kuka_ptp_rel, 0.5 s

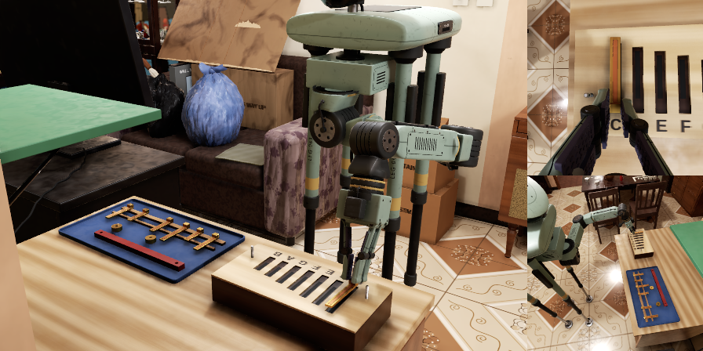R joints -86 92 75 101 -84 -84 -14, 722 316 97, 38 8 -92, 0 -100 -9, 13. Torso joints 616. Base. Camera 1513 684 612, -76 -55 -35, -59 81 0

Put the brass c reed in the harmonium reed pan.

PTP_REL {A1 0.12, A2 -0.65, A3 0.18, A4 -0.71, A5 -0.90, A6 -0.45, A7 0.46}
GRIP(0.0)
